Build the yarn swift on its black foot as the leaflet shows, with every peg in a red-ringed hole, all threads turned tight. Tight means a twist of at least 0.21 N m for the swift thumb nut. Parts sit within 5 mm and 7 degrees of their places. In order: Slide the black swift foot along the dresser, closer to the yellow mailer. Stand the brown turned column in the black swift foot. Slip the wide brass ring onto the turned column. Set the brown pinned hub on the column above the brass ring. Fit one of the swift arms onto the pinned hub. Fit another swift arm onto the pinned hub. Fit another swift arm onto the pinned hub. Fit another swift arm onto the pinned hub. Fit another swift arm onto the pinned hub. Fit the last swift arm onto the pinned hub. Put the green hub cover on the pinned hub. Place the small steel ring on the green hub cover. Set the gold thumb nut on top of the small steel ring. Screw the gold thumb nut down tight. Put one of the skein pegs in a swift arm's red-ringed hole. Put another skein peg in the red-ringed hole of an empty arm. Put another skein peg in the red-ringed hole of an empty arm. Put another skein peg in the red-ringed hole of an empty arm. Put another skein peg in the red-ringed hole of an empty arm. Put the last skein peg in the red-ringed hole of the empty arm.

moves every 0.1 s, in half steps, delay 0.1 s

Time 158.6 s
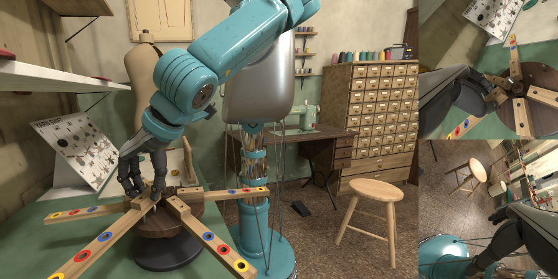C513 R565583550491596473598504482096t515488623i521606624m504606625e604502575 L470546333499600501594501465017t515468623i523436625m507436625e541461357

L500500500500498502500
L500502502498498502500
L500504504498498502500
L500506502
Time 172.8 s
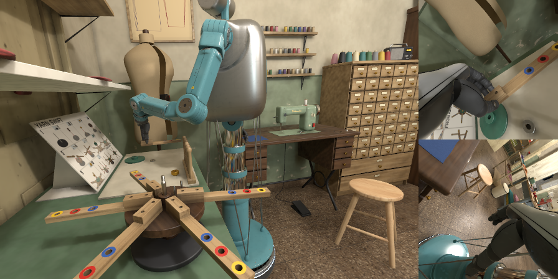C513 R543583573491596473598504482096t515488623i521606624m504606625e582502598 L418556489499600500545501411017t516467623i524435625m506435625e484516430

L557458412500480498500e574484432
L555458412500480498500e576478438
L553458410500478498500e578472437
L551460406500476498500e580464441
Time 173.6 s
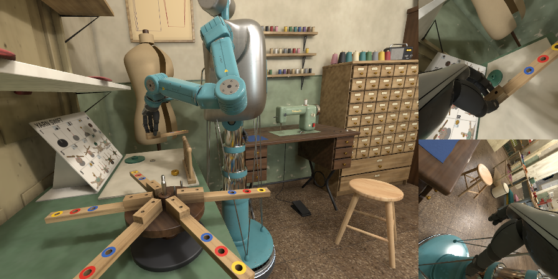C513 R543583573491596473598504482096t515488623i521606624m504606625e581502598 L439539450499600501571502430017t516467623i524435625m506435625e517505404

L510486388500470498500
L506492386500472500500
L508494386498474500500
L518496387498478500500e536492509
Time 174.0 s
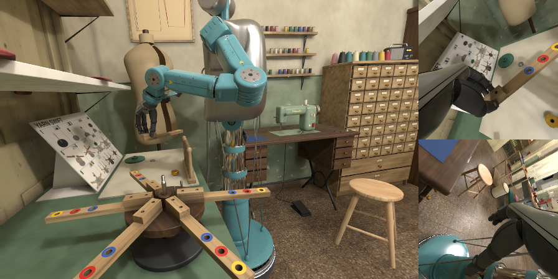C513 R543583573491596473598504482096t515488623i521606624m504606625e582502598 L442536427499600501584502446017t516467623i524435625m506435625e530499401

L529496391500482500500e536496515
L541496395500486500500
L549494398498488500500
L555494402498490498500
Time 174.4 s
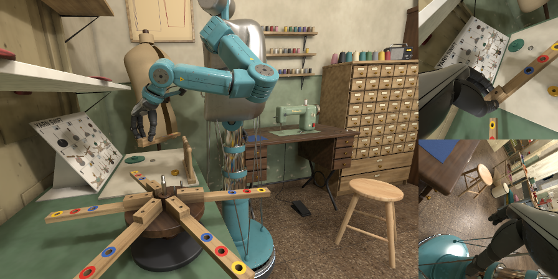C513 R543583573491596473598504482096t515488623i521606624m504606625e582501598 L448535404498600501590502456017t516467623i524435625m506435625e538496403

L559492404500494498500t501481493i498512496
L563492406500496500500
L565494408500496500500
L565494410
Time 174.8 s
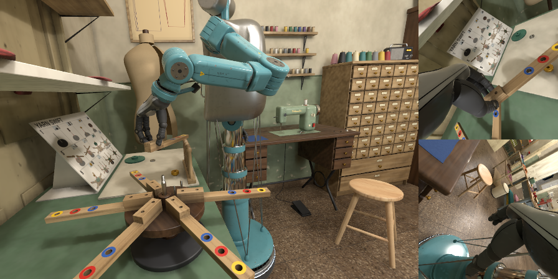C513 R543583573491596473598504482096t515488623i521606624m504606625e581502598 L461533384498600501592502461017t516467623i523435625m506435625e545492403

L563494410498496498500
L559502414
L555514420
L540540443500498500500
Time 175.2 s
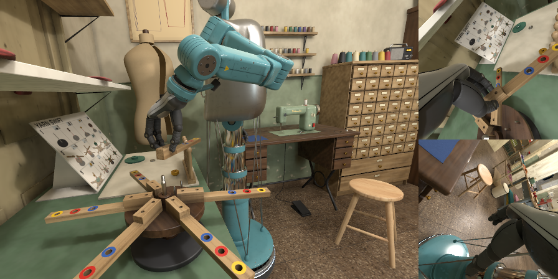C513 R543583573491596473598504482096t515488623i521606624m504606625e582502598 L474533365498600501593502462017t516467623i523435625m506435625e547488402

L523560469
L508554488
L502536496
L500518500
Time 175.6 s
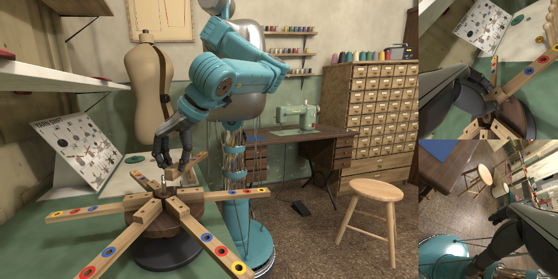C513 R543583573491596473598504482096t515488623i521606624m504606625e582502598 L479543359498600501593502463017t516467623i523435625m506435625e544490401

hold
hold
L500500500
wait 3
L500502502
L502504502
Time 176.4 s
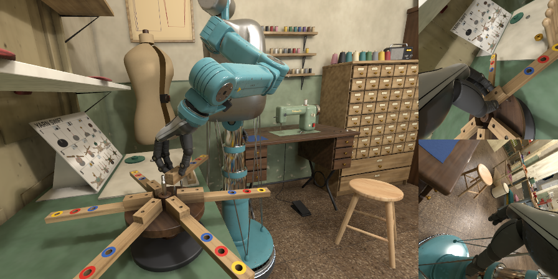C513 R543583573491596473598504482096t515488623i521606624m504606625e582502598 L479545359498600500593502463017t516467623i523435625m506435625e544491402

L502506502502502498500
L502506502
L502506500
L502506500
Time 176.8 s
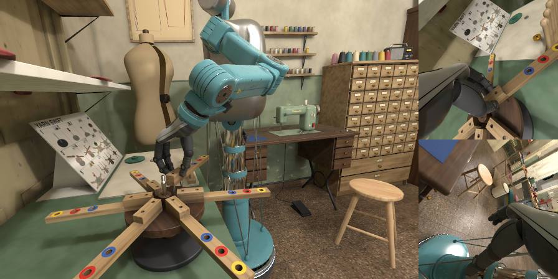C513 R543583573491596473598504482096t515488623i521606624m504606625e582502598 L479546359499600501593501462017t516467623i523435625m506435625e544491401

L500508500
L500510500
L500510500
L500508500
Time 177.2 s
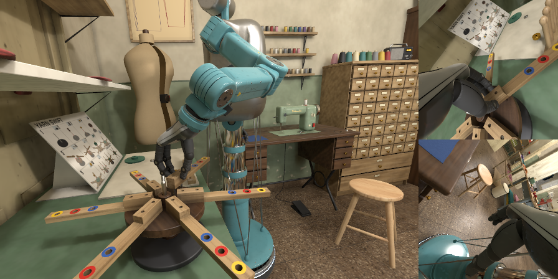C513 R543583573491596473598504482096t515488623i521606624m504606625e582502598 L479548359499600501593501462017t516467623i523435625m506435625e543491402

L500506500
hold
hold
hold
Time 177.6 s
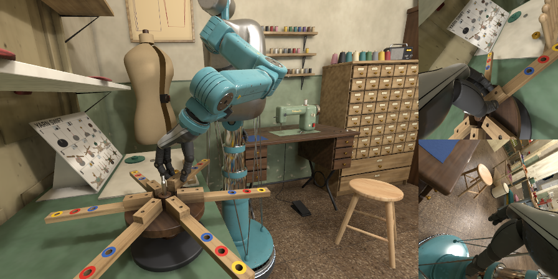C513 R543583573491596473598504482096t515488623i521606624m504606625e582502598 L479549359499600501593501462017t516467623i523435625m506435625e543492402

L500508500
L500518502
L500522500502502500500
L502518500t501485495i499509497m500506498
L500510500t500495498i500503499m500502499
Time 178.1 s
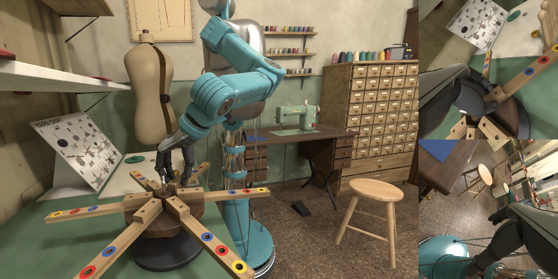C513 R543583573491596473598504482096t515488623i521606624m504606625e582502598 L480552359499600502592502462017t516467623i523435625m506435625e542493402

Lt500501500i500499500m500499500
Lt500501500i500499500m500499500
Lt500501500i500498500m500498500
Lt500502500i500498500m500498500
Li500497500m500498500
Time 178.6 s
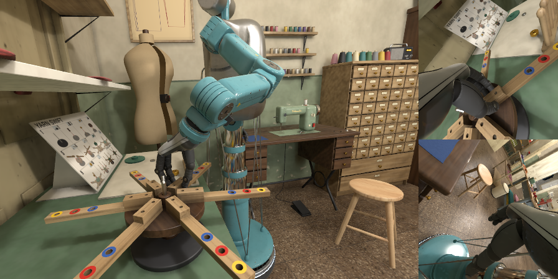C513 R543583573491596473598504482096t515488623i521606624m504606625e582502598 L480553359499600502592502462021t515469624i524433625m506433625e541493402

Li500499500m500499500
Lt500503500
Lt500504500
hold
Lt500502500
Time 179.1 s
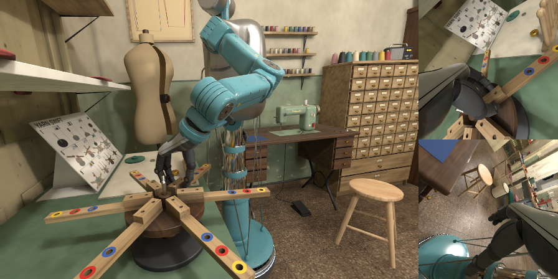C513 R543583573491596473598504482096t515488623i521606624m504606625e582502598 L480553359499600502592502462027t515473624i523432625m506432625e541493402

Lt500501500
Lt500501500
L500494500t500501501
L500482500
L494472512t500507500i500493500m500493500
L481468531t500507500
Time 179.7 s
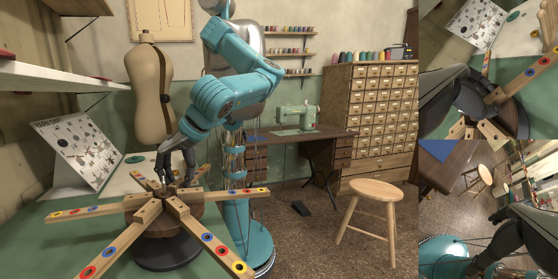C513 R543583573491596473598504482096t515488623i521606624m504606625e582502598 L479552359499600502592502462029t515475624i523432625m506432625e542493402

L466476555500502500500
L452488578500504500500
L443494592
L439496596500504502500
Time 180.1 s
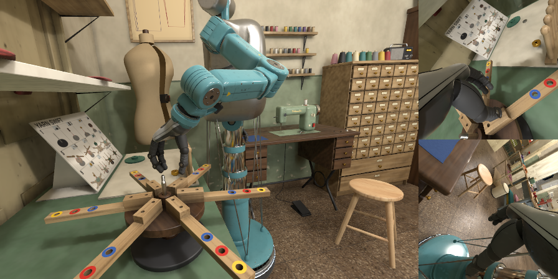C513 R543583573491596473598504482096t515488623i521606624m504606625e582502598 L473547370499600501592501460042t515482624i524425625m506425625e545494405

L439496598500504502500
L439496598500504500500
L439496598500504500500
L439496596
